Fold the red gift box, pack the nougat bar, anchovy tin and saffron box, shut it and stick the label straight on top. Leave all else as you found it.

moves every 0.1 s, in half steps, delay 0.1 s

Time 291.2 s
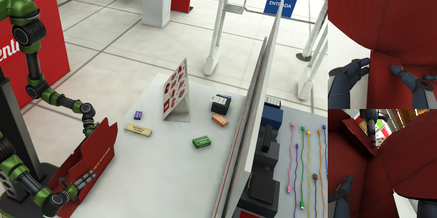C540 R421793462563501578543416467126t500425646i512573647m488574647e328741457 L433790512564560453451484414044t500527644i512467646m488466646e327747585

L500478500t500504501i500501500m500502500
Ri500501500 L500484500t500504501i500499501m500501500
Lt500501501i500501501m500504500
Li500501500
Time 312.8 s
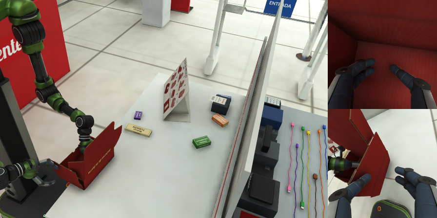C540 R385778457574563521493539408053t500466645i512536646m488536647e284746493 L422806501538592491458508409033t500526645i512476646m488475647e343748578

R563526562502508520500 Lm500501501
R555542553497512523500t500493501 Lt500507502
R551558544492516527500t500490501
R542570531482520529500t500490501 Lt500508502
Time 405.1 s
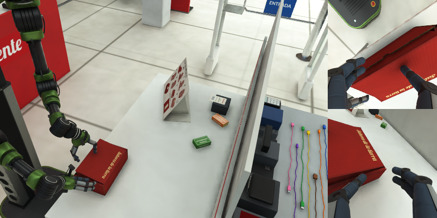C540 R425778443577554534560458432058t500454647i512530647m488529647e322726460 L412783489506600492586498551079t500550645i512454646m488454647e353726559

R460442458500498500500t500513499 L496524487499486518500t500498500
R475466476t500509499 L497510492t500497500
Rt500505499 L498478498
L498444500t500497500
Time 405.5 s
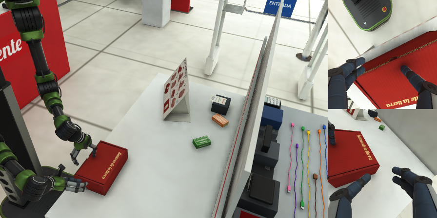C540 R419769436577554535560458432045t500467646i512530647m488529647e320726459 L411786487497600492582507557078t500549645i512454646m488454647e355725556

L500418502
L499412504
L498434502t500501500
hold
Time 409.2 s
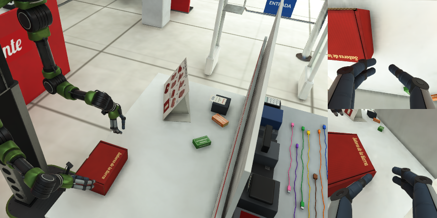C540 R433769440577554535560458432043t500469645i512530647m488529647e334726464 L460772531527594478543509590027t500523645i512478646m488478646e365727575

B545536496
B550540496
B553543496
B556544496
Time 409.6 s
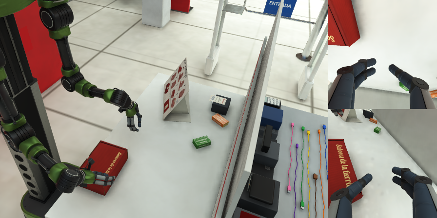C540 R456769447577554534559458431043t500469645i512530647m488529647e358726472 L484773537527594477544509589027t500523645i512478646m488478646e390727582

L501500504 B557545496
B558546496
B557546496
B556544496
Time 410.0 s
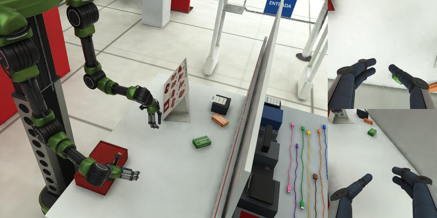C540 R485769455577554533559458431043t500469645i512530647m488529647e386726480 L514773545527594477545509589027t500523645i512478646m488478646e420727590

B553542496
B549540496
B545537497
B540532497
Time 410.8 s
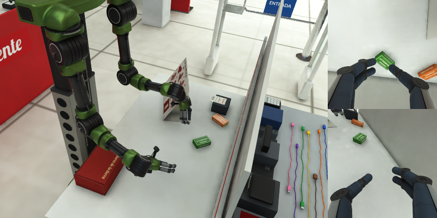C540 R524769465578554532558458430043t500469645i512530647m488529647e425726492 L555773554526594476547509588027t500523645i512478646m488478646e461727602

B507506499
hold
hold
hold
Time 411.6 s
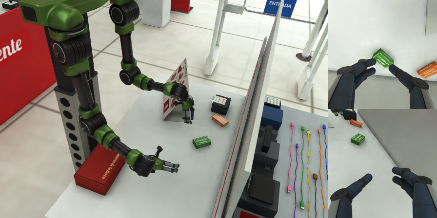C540 R526769465578554531557458430043t500469645i512530647m488529647e427726493 L556773555526594476547509588027t500523645i512478646m488478646e463727602

hold
hold
hold
hold
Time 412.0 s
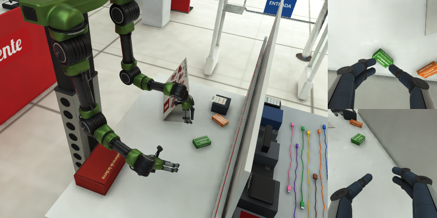C540 R525769465578554531557458430043t500469645i512530647m488529647e427726493 L556773555526594476547509588027t500523645i512478646m488478646e463727602

hold
L519498494486494509500
L541498491470484521500
L576492512455464537500
L604486544449446546500
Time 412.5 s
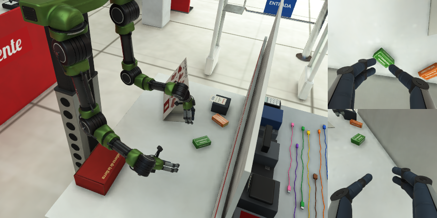C540 R525769465578554531557458430043t500469645i512530647m488529647e427726493 L560773553522593469542519589028t500523645i512478646m488478646e469727600

L617478584454434549500
L616476614461428548500
L605478632470424541500
L595482641479422535500
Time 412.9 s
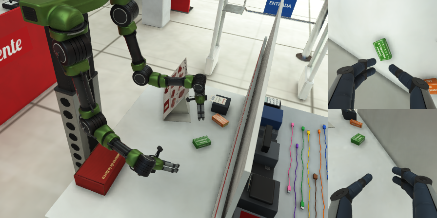C540 R526769465578554531557458430043t500469645i512530647m488529647e427726493 L577770565512587452501548588028t500523645i512478646m488478646e489722599

L586490647486422530500
L580498648493422524500
L571510652498422517500
L563518652500422510500
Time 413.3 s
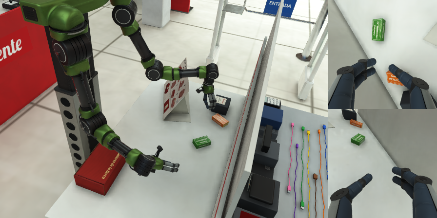C540 R525769465578554531557458430043t500469645i512530647m488529647e427726493 L592769588519585451458552574028t500523645i512478646m488478646e504716606

L549528655503426503500
L539532657506430499500
L524538661508436492500
L513538657510444488500
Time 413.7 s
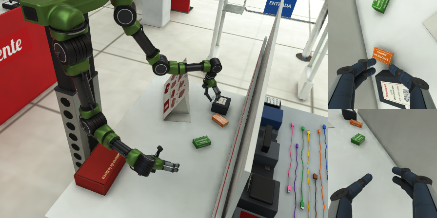C540 R525769465578554531557458430043t500469645i512530647m488529647e427726493 L600774612534587463430549552028t500523645i512478646m488478646e508713614

L500534639510454488500
L492526612508466488500
L492516574505478493500
L494508538503488495500
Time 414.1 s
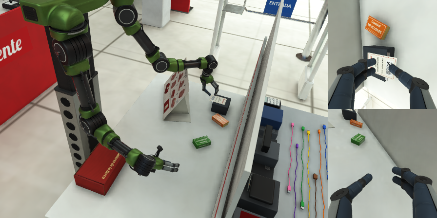C540 R525769466578554531557458430043t500469645i512530647m488529647e427726493 L602779634547585476423552536028t500523645i512478646m488478646e505713619

hold
hold
hold
hold
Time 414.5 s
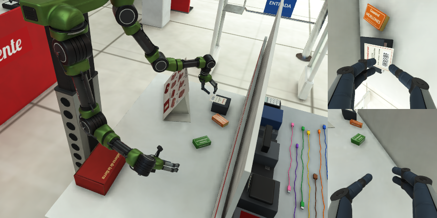C540 R525769465578554531557458430043t500469645i512530647m488529647e427726493 L601780638549585479422553534028t500523645i512478646m488478646e505714620

hold
L496496499
L495496497
hold
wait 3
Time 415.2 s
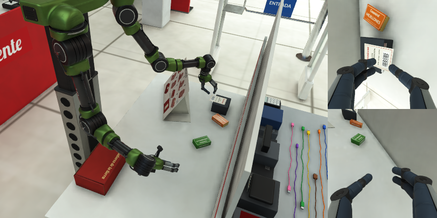C540 R525769465578554531557458430043t500469645i512530647m488529647e427726493 L601780637549585479422553534028t500523645i512478646m488478646e505714620

L498522498
L500546498
L505564495
L511560493
L522542489
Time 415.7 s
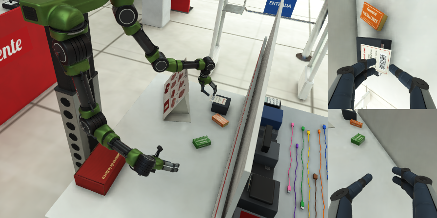C540 R525769465578554531557458430043t500469645i512530647m488529647e427726493 L602787637548585479422553534028t500523645i512478646m488478646e507712620

L528522486
L524506487
L512500491
hold
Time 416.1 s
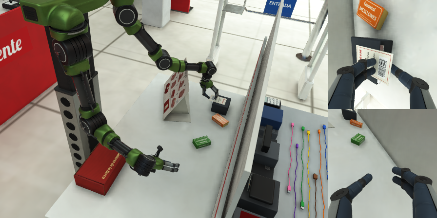C540 R526769465578554531557458430043t500469645i512530647m488529647e427726493 L606791635549585479422553534028t500523645i512478646m488478646e512709620

hold
hold
L496496501t500496500i500504500m500503500
L494496501t500495500m500504500
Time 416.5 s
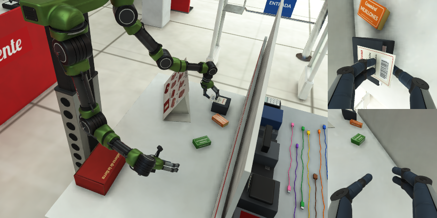C540 R525769466578554531557458430043t500469645i512530647m488529647e427726493 L606791635549585479422553534028t500523645i512478646m488478646e512709620

L492496502t500495500i500505500
L490494502t500495500i500505500m500504500
L490494502t500495500i500505500m500504500
L491492504t500495500i500505500m500504500
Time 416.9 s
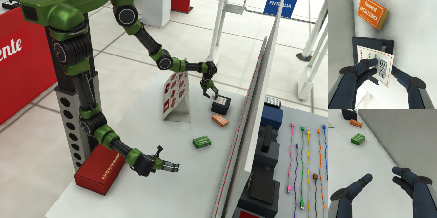C540 R525769465578554531557458430043t500469645i512530647m488529647e427726493 L605790635548585479422553534017t500517645i512484646m488482646e511710620

L491494504t500495500i500505500m500504500
L491492504t500495500i500505500m500504500
L490494502t500495500i500505500m500504500
L490494502t500495500i500505500m500504500
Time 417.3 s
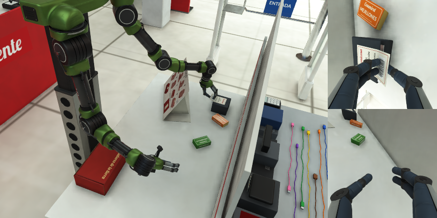C540 R525769465578554531557458430043t500469645i512530647m488529647e427726493 L604790636549585479422553534006t500511646i512488647m488487646e510711620

L490496502t500495500i500500499m500504500
Lt500500499i500500499m500502500
Lt500496497i500507497m500503498
L496494499t500492495i500511496m500508496
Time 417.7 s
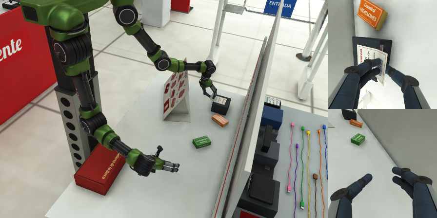C540 R525769465578554531557458430043t500469645i512530647m488529647e427726493 L604789636549585479422553534003t500508646i512488647m488488647e509711620

L503476497t500487494i500513495m500511495
L509456494t500489495
L514436491
L518424490i500512495m500510496
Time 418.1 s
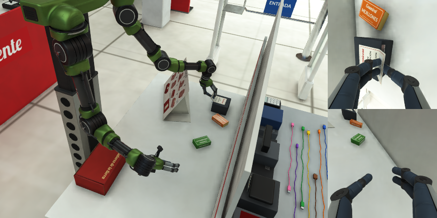C540 R526769465578554531557458430043t500469645i512530647m488529647e427726493 L605786636549585479422553534000t500504644i512490646m488490646e509711620

L524412488t500493497i500510496
L528404488
L531400485
L529402485
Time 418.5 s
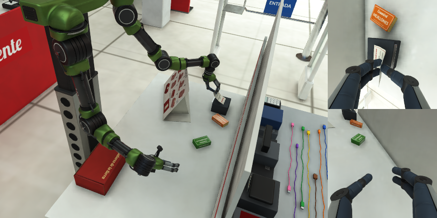C540 R525769466578554531557458430043t500469645i512530647m488529647e427726493 L608773634549585479422553534000t500504643i512491646m488491645e512710619

L522428489
hold
L502482498
hold
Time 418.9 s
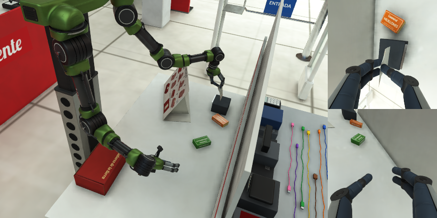C540 R525769465578554531557458430043t500469645i512530647m488529647e427726493 L612762632548585479422553534000t500504643i512492646m488491645e514708619

hold
hold
R498522519502510500500t500508500i500491500m500491500 L492488473507508494500
R499546543506522499500t500512500i500488500m500488500 L487478443514516489500
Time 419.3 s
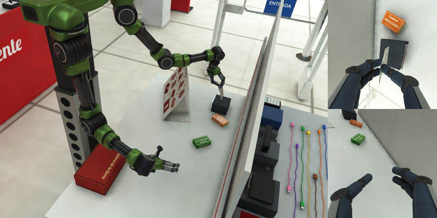C540 R525769466578554531557458430043t500469645i512530647m488529647e427726493 L612762632549585479422553534000t500504643i512492646m488491645e514708619

R496572583516538498500t500511500i500487500m500488500 L476468401520526481500
R492582612528552498500t500502499i500497499m500498499 L465462371526530478500
R484572631541560501500t500509497i500492497m500492497 L452462349525532476500
R477554634552564505500t500503500i500499500m500499500 L442464343524530478500
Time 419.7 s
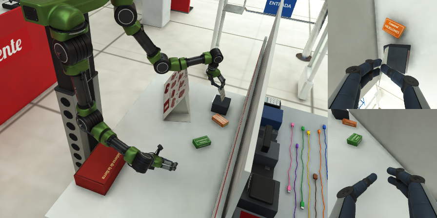C540 R526780478584551520542465416022t500479645i512518646m488519646e416728504 L609757617554582482433555549000t500504643i512492646m488491645e504715609

R473528629564560510500t500509498i500492498m500492498 L432470343520528479500t500494497m500509496
R474508621571552515500t500514494i500488496m500488496 L425472347518526480500
R479490609577544522500t500500501i500499500m500500501 L418476352516524480500
R489480597578536530500t500505499i500496499m500497499 L410476356512522479500
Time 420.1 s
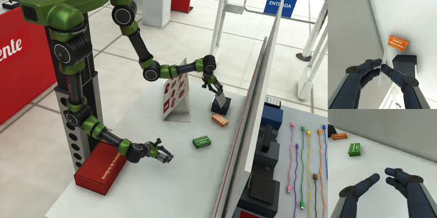C540 R523784498585552509513497401001t500491641i512509644m488510643e402727510 L599752593560578482448555565000t500504643i512492646m488491645e490722601

R502478571571528542500t500491504i500506503m500506503 L400476363510520479500
R512482536561520554500t500495503i500505502 L391478369508520480500
R519490473543514566500 L382478377506518480500
R514496417528510578500 L376480386504518481500
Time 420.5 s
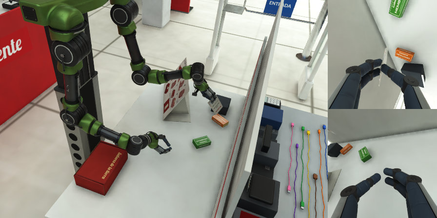C540 R523782508573566518493534406011t500485645i512513646m488514646e404727508 L583749571567572480462556574000t500504643i512492646m488492645e475726599

R498482380523506583500 L370482394500516482500
R477460372525502585500 L362484404498514482500
R462440394529498574500 L352488416494512483500
R457432426529496557500 L345492428490508484500
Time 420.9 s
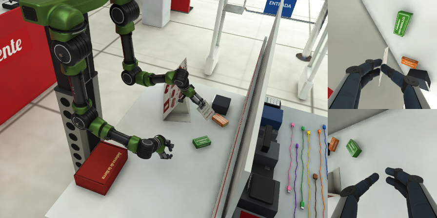C540 R522779492540587528474540412013t500484646i512515646m488515646e421727501 L563746554572565475474558577000t500504643i512492646m488492645e461728604

R466446458520496534500 L340504446482500485500
R480468482510496518500 L339518460475492489500
R491486496 L353540474467478497500
L368558478458468505500
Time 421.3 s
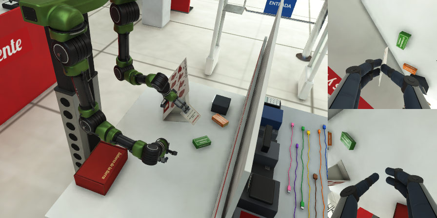C540 R517772485522590538467544416013t500484646i512515646m488515646e427726496 L539746544577557470478567571000t500504643i512492646m488492645e450727617

L390568465444458517500t500494498i500510496
L404568448435456523500
L420552434436464525500
L434532433444474523500
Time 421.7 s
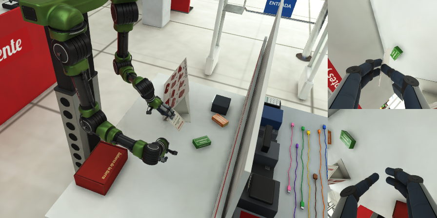C540 R517771485521590538467543416013t500484646i512515646m488515646e427726496 L521756538580553471461582543000t500505644i512492646m488492645e450725625

L456516450461486517500
L477506470
L491502488
hold
